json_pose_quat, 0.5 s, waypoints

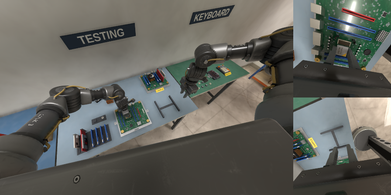R 442 -339 268, 0 0 -100, -99 -13 0, 28. L 473 82 61, 0 1 -100, -97 -24 0, 34. Base. Camera 119 -15 814, 53 -11 -84, -20 -98 0
{"right": {"position": [0.442, -0.339, 0.268], "rotation": [0.000, -0.751, 0.660, 0.002], "gripper": 0.028}, "left": {"position": [0.473, 0.082, 0.061], "rotation": [0.004, -0.786, 0.618, 0.002], "gripper": 0.034}, "base": [0.000, 0.000, 0.000]}

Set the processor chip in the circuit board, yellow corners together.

{"left": {"position": [0.472, 0.076, 0.053], "rotation": [0.000, -0.776, 0.631, 0.000], "gripper": 0.000}}
